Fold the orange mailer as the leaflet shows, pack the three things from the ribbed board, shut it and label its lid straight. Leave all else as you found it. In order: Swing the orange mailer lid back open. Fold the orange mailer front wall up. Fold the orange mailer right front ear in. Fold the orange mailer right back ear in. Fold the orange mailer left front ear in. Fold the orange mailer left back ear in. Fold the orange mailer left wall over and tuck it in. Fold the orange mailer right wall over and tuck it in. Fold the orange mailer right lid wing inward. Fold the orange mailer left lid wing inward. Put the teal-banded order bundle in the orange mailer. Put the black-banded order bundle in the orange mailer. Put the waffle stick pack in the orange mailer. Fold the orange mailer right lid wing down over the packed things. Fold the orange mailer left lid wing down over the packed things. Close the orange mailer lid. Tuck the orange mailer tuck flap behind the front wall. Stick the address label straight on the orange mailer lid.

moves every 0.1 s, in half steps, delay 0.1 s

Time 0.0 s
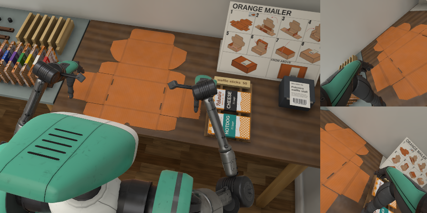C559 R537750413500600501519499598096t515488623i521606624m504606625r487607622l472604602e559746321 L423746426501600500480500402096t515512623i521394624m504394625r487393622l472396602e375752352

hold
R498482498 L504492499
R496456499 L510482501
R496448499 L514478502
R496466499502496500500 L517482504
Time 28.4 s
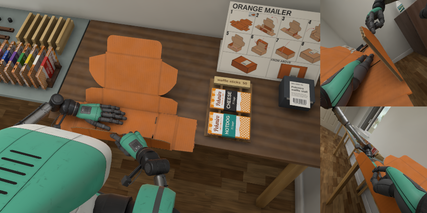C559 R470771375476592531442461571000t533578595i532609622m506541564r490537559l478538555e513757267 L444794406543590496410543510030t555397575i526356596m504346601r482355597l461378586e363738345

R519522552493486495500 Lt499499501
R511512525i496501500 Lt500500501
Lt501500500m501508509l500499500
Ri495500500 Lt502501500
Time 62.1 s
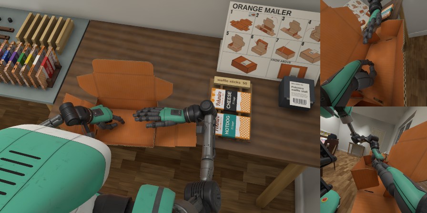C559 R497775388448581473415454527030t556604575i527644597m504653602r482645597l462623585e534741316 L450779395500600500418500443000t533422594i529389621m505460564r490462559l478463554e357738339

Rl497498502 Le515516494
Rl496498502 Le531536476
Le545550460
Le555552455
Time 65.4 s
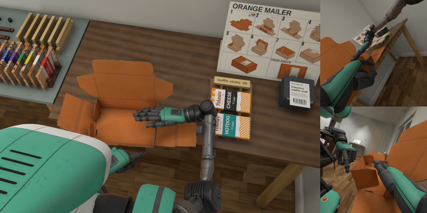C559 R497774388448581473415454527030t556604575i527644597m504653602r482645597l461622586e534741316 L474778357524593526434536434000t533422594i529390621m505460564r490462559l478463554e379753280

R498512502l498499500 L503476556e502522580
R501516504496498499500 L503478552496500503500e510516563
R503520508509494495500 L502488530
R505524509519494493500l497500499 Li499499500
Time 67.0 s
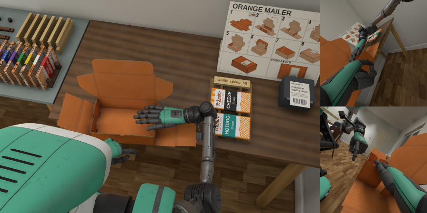C559 R499779393452587493413453512028t554606573i527644597m504653602r482645597l459626580e534742315 L460777361517598511416520450000t533422594i528391621m505460564r490462559l478463554e359750300

Rt504496504 L402506505497514504500
Rt505495504l500499502 L404502503498514502500
Rt505496504l500499503 L407500502498512500500e408410506
Rl500498504 L411498499498512500500e416400505
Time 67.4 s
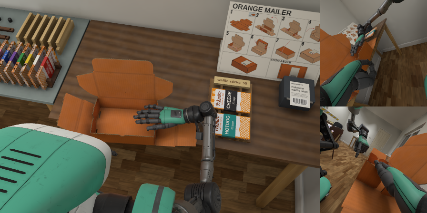C559 R498779393452587493413453513029t553605574i527644597m504653602r482645597l460626578e534742315 L440778362516598508411518458000t533422594i528390621m505460564r490462559l478463554e338734303

R499514496t505496503 L411498499500510500500
Rt506496503l500498503 L411500499500510498500e428372518
Rl500498503 L413502499499510496500e452392502
Rl500498503 L430500501501506496500e475432479
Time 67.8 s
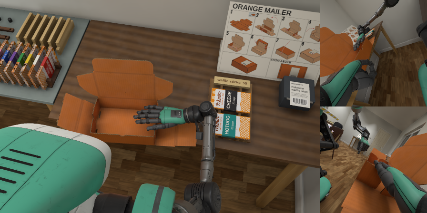C559 R498779393452587493413453512029t555604574i527644597m504653602r482645597l460624582e534742315 L421778362518598506408519465000t533422594i528390621m505460564r490462559l478463554e324710304

Rl500498503 L460500501502502498500
Rt505496503l499501500
Rl500500501
Rl500499502
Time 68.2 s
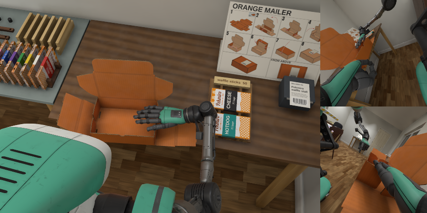C559 R499779393452587493413453512029t556604574i527644597m504653602r482645597l459625583e534742315 L414778362520598507408521467000t533422594i528390621m505460564r490462559l478463554e323706302

Rl500497504 L500500500
R499512494494500499500l500496505
R498504488482500500500
R498500488474500501500
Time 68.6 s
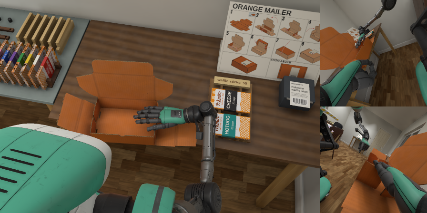C559 R499778392452587490413453514031t557603575i527644597m504653602r482645597l460622586e534742315 L414778362520598507408521467000t533422594i528390621m505460564r490462559l478463554e323706301

R497498490476500501500t502498501
R493500495482502500500
R486504498t497502499l500499501
R480506503t496503498
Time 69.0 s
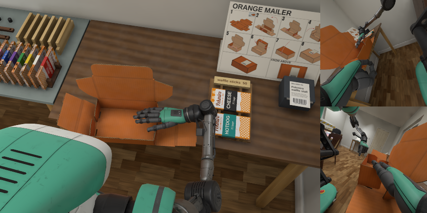C559 R498777390451585480413454519033t560600577i527644597m504653602r482645597l460621587e533742316 L414778362520598507408521467000t533422594i528390621m505460564r490462559l478463554e323706301

R476506503t496503498
R480508503498500498500l499500500 L500500502
R489512506504500499500
R497518508512500498500l499500499
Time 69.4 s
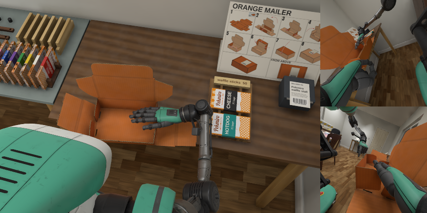C559 R494777390452585481413455519030t556604574i527644597m504653602r482645597l461622587e532743316 L414778362520598507408521467000t533422594i528390621m505460564r490462559l478463554e323706301

R499524510520500497500
R501526508520500497500l499501499
R500524502512500498500
hold
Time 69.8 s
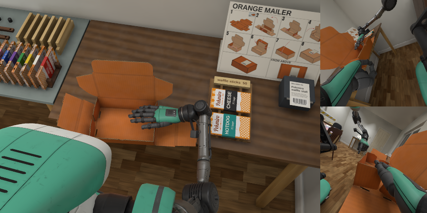C559 R494778393452588493412453513027t552606573i527644597m504653602r482645597l460623585e532743315 L414778362520598507408521467000t533422594i528390621m505460564r490462559l478463554e323706302

Rt504497503
Rl499500500
Rt506496503
Rt507496503l500499501
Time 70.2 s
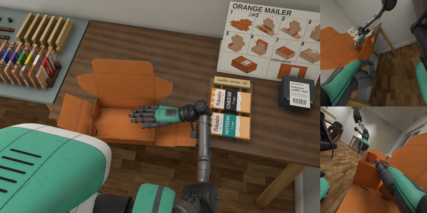C559 R494778394452588493412453512028t551606574i527644597m504653602r482645597l460624584e532743315 L414778362520598507408521467000t533422594i528390621m505460564r490462559l478463554e323706302

Rt508495503 Le503508492
L500500500e513530472
Rl500499501 Le524552454
Le533564445
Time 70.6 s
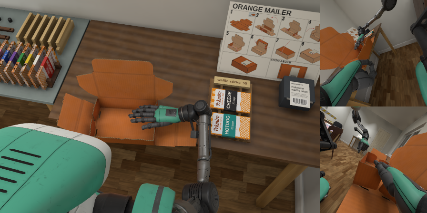C559 R494778394452588493412453513029t553605575i527644597m504653602r482645597l460623585e532743315 L414778362520598507408521467000t533422594i528390621m505460564r490462559l478463554e325712296

Rt508496502 Le540564448
L500500500498500502500e544562452
Rt507496502 L500500502e549560455
Rt507496502l499499501 Le555560457
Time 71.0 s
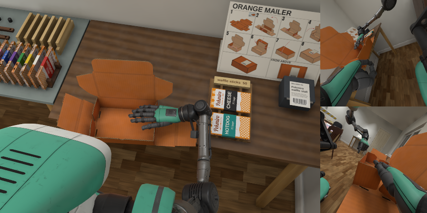C559 R494778393452588493412454513029t555604574i527644597m504653602r482645597l460623585e532743315 L414778362519598506408520467000t533422594i528390621m505460564r490462559l478463554e334725286

Rt507496502 Le557556460
L500500500e541538474
Rt507495503
Rt507495503
